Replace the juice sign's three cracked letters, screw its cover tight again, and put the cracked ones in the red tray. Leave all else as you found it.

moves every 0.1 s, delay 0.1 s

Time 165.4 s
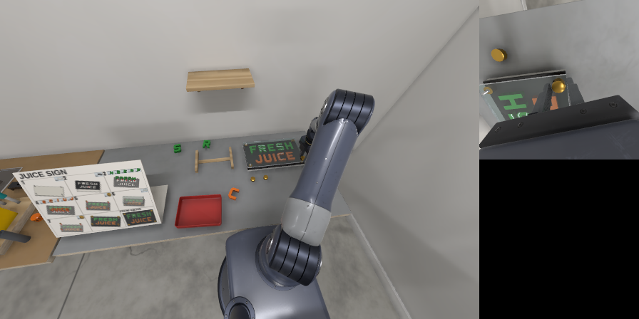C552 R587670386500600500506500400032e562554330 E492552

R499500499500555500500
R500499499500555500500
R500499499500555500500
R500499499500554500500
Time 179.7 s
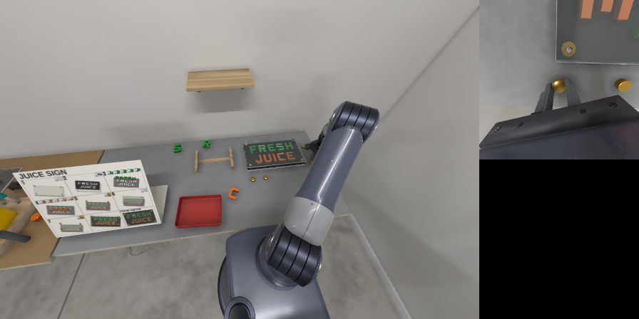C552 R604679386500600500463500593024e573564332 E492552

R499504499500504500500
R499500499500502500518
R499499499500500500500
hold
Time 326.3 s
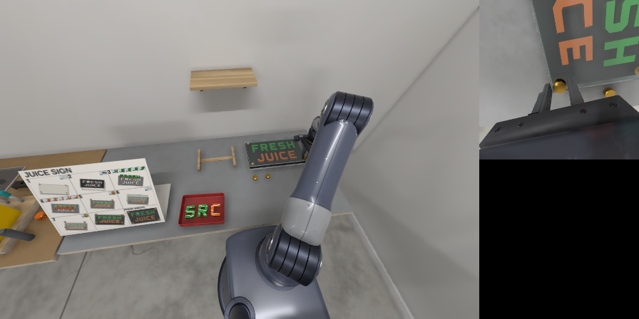C552 R590678388500600500458500591031e564564330 E492552

R500499500500445500500
R500500500500444500500
R500500499500445500500
R500499499500445500500
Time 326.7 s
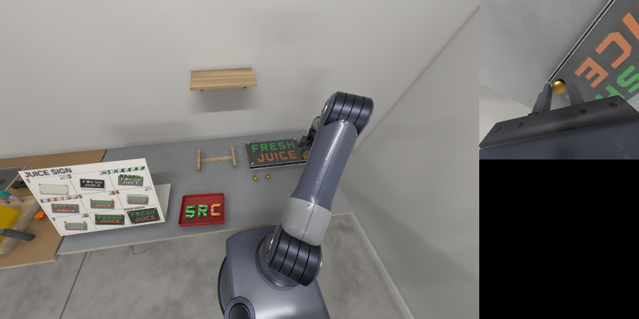C552 R590678388500600500404499529031e564564330 E492552

R500499499500445499500
R500499499500445499500
R499499499500444500500
R499499499500445500500
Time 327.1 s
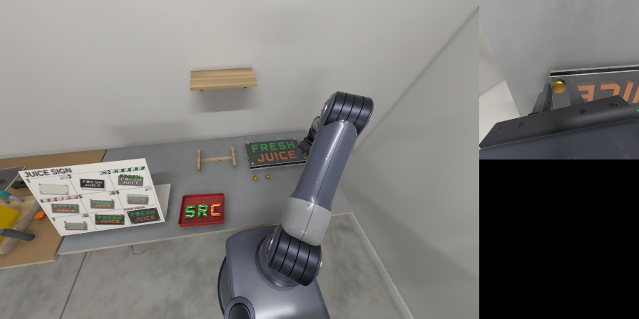C552 R590678388500600500415500448031e564564330 E492552

R500499499500446500500
R500499499500445499500
R500500499500445499500
R500500499500445500500
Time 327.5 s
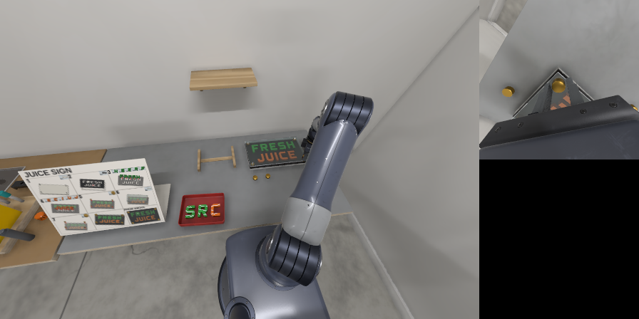C552 R590678388500600500480500402031e563564330 E492552

R500499499500444500500
R500499499500445500500
R499499499500445500500
R500500499500448500500
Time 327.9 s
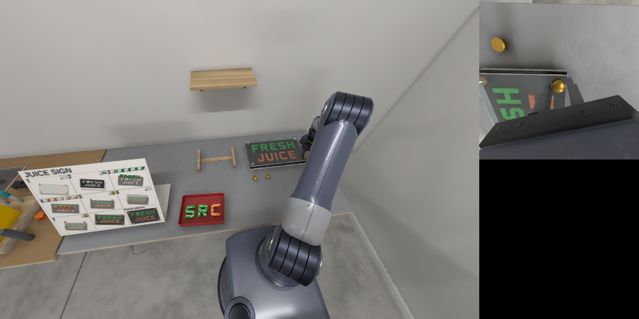C552 R590678388500600500560500420031e564564330 E492552

R500499499500468500500
hold
hold
R500500500500500500487
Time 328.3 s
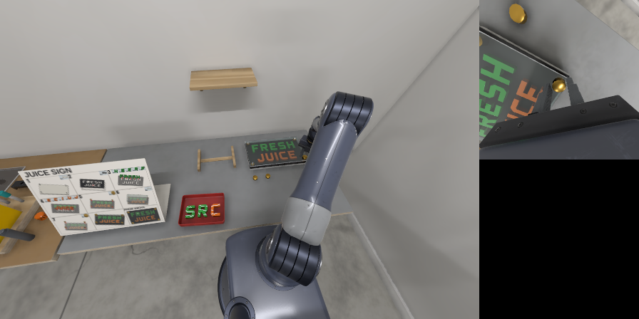C552 R590678388500600500580500440031e564564330 E492552

hold
hold
R499499499
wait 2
R499499499501523500490
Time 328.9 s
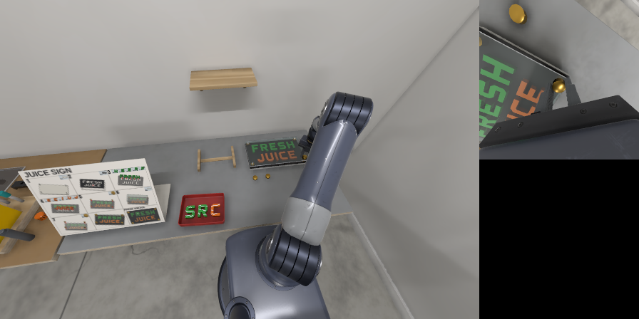C552 R590678388500600500580500440025e564564330 E492552

R499499499501547500500
R499499499500555500500
R499499499500555500500
R499499499500555500500
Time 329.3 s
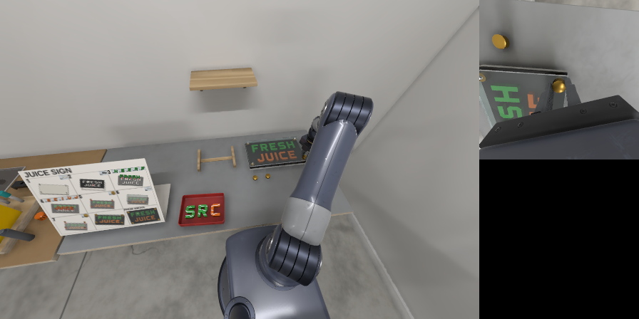C552 R590678388500600500527500404025e563564330 E492552

R499499499500554500500
R499499499500555500500
R499499499501556500500
R499499498501556500500
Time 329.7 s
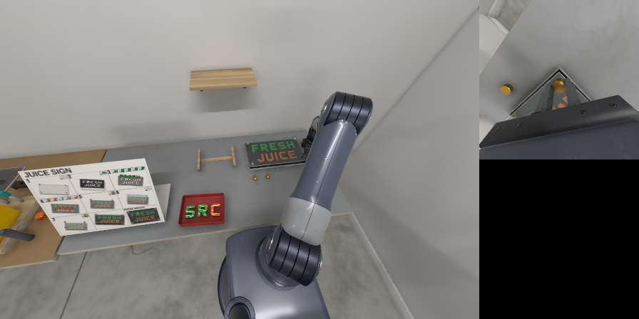C552 R590678388500600500447500415025e563564330 E492552

R499499498501555500500
R499499498500555500500
R499499498500555501500
R499499498500555501500
